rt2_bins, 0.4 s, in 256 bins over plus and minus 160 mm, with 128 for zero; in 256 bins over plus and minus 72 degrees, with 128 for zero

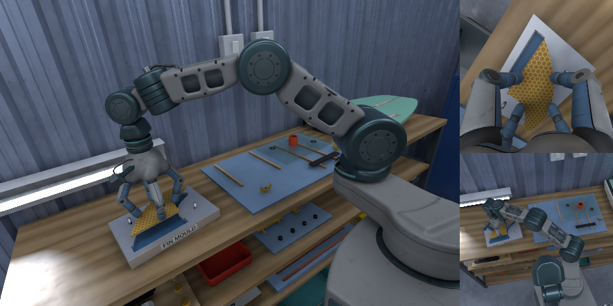R 561 290 72, 0 0 -100, 98 -20 0, 74, tips 0 -47 157, 47 0 157, 0 47 157, -47 0 157. Base. Camera 27 457 445, 70 -56 -43, -66 -75 -10

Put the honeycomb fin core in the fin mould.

0 126 128 119 126 130 128 160 128 128 128 128 128 128 128 128 128 128 128 128 128 128 128
